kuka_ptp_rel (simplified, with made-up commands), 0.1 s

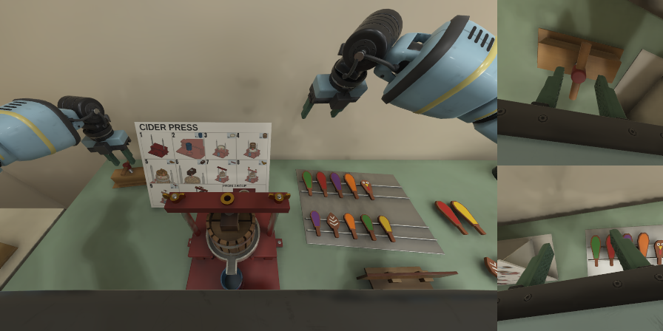R joints 117 39 -78 91 -105 88 47, 617 -211 292, 41 3 -91, 7 -100 0, 80. L joints 107 49 -92 60 -90 83 19, 596 460 107, 0 0 -100, 15 -99 0, 44. Torso joints 441. Base. Head 0 48. Camera 173 0 552, 67 0 -74, 0 -100 0

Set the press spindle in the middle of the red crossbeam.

L: PTP_REL {A1 -0.71, A2 -0.18, A3 -0.04, A4 -0.34, A5 -0.09, A6 -0.72, A7 -0.14}
